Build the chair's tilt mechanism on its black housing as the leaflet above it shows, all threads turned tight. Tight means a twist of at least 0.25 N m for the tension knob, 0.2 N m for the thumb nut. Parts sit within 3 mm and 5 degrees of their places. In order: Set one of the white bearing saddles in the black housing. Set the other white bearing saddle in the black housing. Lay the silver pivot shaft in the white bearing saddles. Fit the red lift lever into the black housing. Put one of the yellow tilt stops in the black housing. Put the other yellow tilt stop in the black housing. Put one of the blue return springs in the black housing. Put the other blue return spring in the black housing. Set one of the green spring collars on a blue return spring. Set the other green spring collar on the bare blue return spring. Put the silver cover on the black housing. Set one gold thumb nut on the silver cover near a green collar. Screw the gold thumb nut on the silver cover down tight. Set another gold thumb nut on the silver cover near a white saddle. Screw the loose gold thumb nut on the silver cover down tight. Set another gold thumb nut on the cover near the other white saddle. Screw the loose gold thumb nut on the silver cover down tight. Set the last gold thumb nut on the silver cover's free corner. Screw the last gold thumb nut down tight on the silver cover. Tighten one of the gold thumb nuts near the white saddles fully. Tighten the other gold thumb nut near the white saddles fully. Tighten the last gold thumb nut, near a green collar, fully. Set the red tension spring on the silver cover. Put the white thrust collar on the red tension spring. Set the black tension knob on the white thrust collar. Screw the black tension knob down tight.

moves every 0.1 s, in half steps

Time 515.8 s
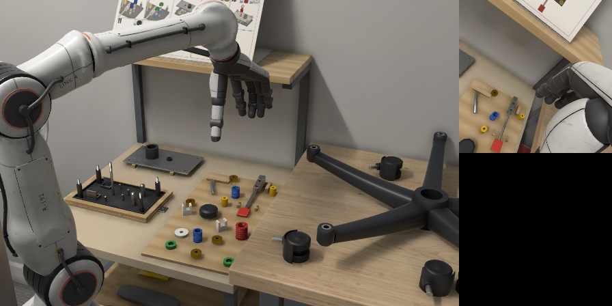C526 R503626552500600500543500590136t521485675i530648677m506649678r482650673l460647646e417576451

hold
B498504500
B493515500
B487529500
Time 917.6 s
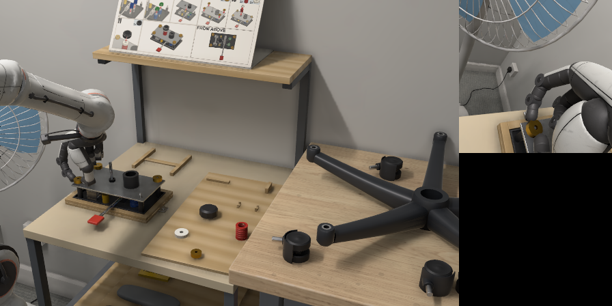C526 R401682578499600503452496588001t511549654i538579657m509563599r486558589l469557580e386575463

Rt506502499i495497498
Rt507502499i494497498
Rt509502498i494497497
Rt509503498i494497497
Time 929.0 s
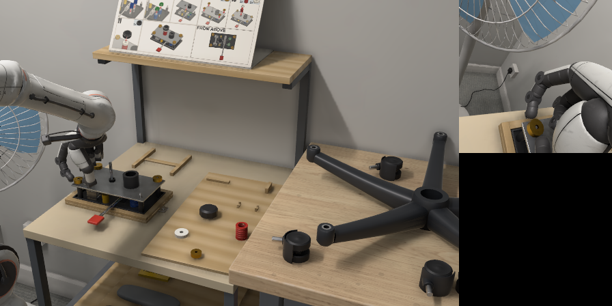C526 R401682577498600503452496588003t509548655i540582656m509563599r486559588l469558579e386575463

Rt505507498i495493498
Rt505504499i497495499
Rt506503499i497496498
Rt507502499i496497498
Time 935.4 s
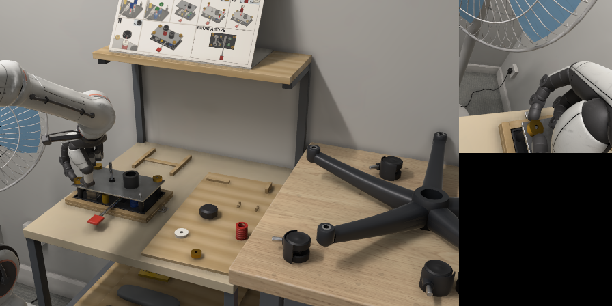C526 R401682577498600503452496588004t514547655i534583656m509563599r486559588l469558579e386575463

Rt509502498i495498498
Rt509503498i495497498
Rt508504498i495497498
Rt507504498
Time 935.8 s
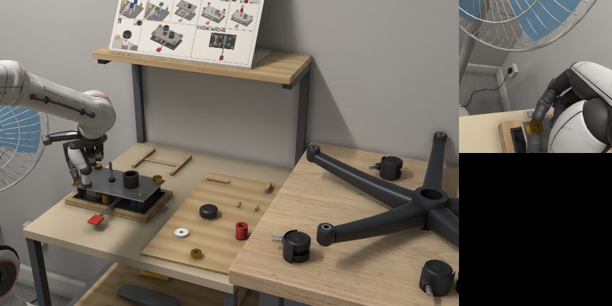C526 R401682578498600503452496588008t522545655i526585656m509563599r486559588l469558579e386575463

Rt503498500i498502500
Rt502495500i500505500
Rt500495500i501505500
Rt495497500i504503500
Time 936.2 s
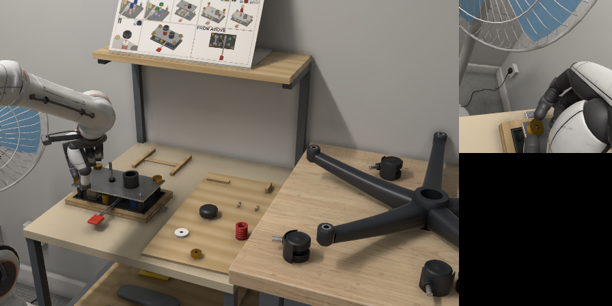C526 R401682577498600503452496588015t524540655i526590656m509563599r486559588l469558579e386575463

Rt489501500i510499500
Rt486504500i513496500
Rt488506500i511494500
Rt495506500i504494500
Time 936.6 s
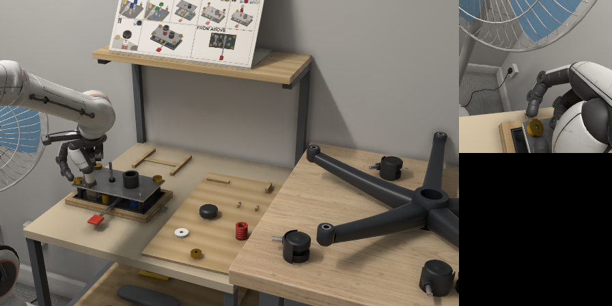C526 R401682577498600503452496588008t508545654i541585657m509563599r486559588l469558579e386575463

Rt501507500i498493499
Rt505508499i495492498
Rt506505499
hold
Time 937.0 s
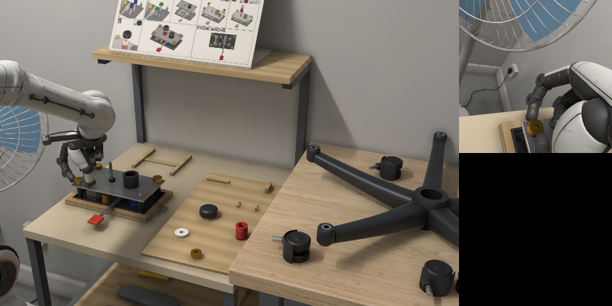C526 R401682577498600503452496588001t511550655i538580656m509563599r486559588l469558579e386575463

Rt506502499i497498498
Rt506502499i495498498
Rt508501498i494499498
Rt509501498i494498498
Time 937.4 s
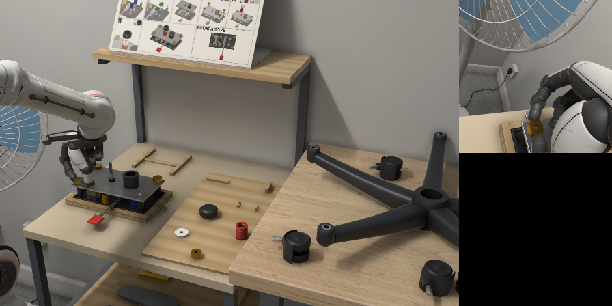C526 R401682577498600503452496588005t515547654i533583656m509563599r486559588l469558579e386575463

Rt509502498i494498498
Rt509503498i495497498
Rt508504498i496497498
Rt504498500i497502500
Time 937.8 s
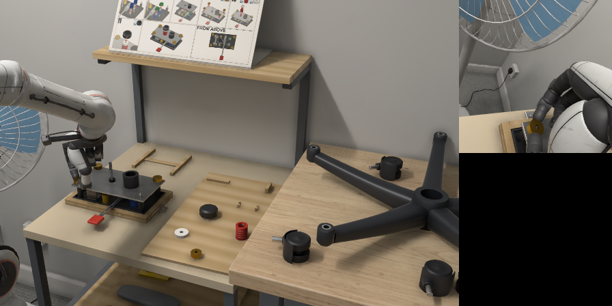C526 R401682577498600503452496587008t522544654i526585656m509563599r486559588l469558579e386575463

Rt503496500i499504500
Rt502495500i500505500
Rt498496500i503504500
Rt492499500i508501500
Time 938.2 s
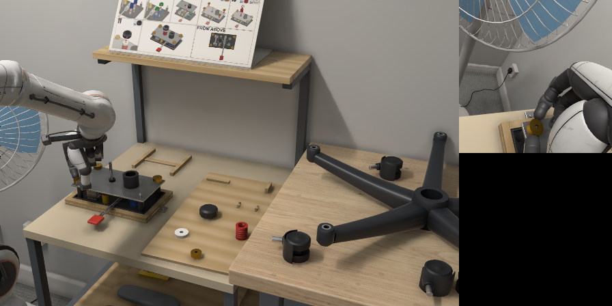C526 R401682577498600503452496588016t523539654i527591656m509563599r486559588l469558579e386575463

Rt486503500i512497500
Rt486506500i512494500
Rt492506500i507494500
Rt500507500i501493499
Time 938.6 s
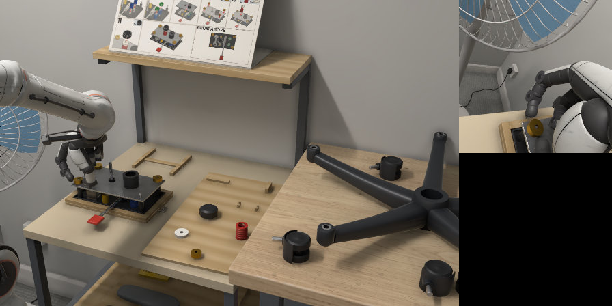C526 R401682577498600503452496588007t508545654i541584656m509563599r486559588l469558579e386575463

Rt504508499i496493498
Rt505508499i495493498
Rt505504500i497496499
Rt505503499
Ri497497498
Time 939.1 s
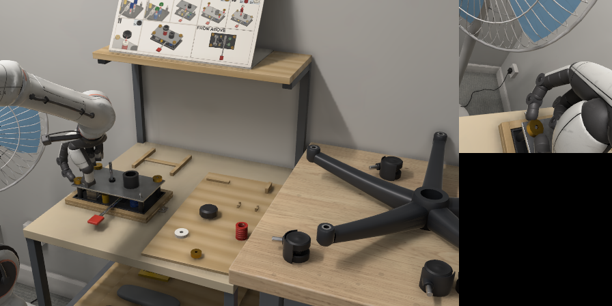C526 R401682577498600503452496588002t511549655i538581656m509563599r486559588l469558579e386575463

Rt505503499
Rt506503499i496497498
Ri496497498
Rt507502499
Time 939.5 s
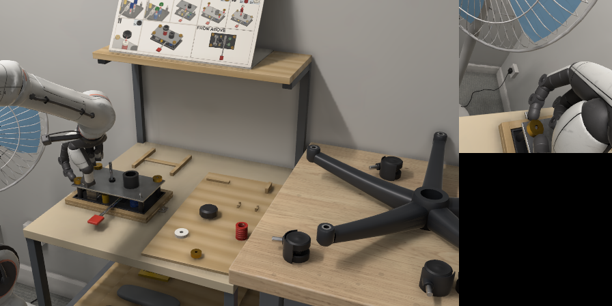C526 R401682577498600503452496587003t512548655i535583657m509563599r486559588l469558579e386575463

Ri497497498
hold
Rt502497500i500502500
Rt500494500i502505500
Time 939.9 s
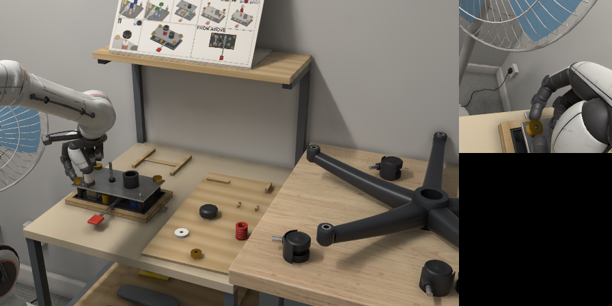C526 R401682578498600503452496587006t513546655i533584657m509563599r486559588l469558579e386575463

Ri503504500
Rt497498500i504501500
Rt496501500i505498500
Rt495503500i505497500
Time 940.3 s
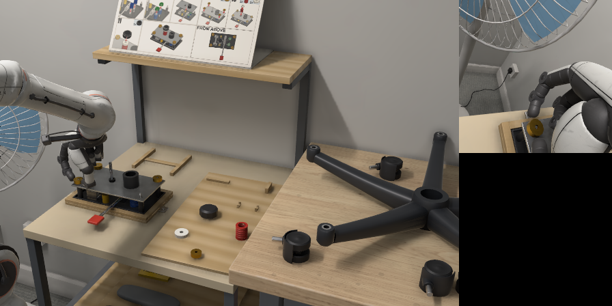C526 R401682577498600503452496588011t511542654i538587657m509563599r486559588l469558579e386575463

Rt496504500i503497499
Rt500505500i500496499
Rt503506499i496494498
Rt505507499i495493498
